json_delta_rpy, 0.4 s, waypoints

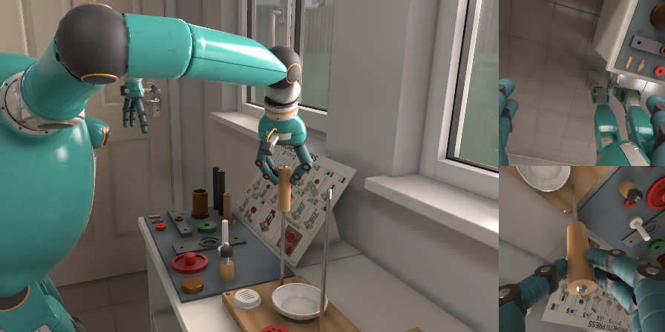R 408 -474 283, 29 26 -92, -56 83 6, 17, tips 0 -21 145, 12 13 146, -12 14 147. L 357 234 288, 0 0 -100, 0 -100 0, 126, tips 0 75 145, 12 -74 147, -12 -74 147. Base. Camera -100 -1084 521, 55 79 -27, 82 -57 1

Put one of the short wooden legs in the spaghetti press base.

{"right": {"position": {"x": 0.1, "y": -0.5, "z": -84.0}, "rotation": {"roll": 6.0, "pitch": -8.5, "yaw": -1.3}, "grip": 0.02, "thumb": {"thumb_x": 0.0, "thumb_y": 7.1, "thumb_z": -1.5}, "index": {"index_x": 0.0, "index_y": -6.2, "index_z": -2.1}, "middle": {"middle_x": 0.0, "middle_y": -2.6, "middle_z": -0.9}}, "left": {"position": {"x": 0.3, "y": 0.4, "z": -0.3}}, "base": {"forward": 0.1, "left": 0.0, "turn_left": 0.0}}
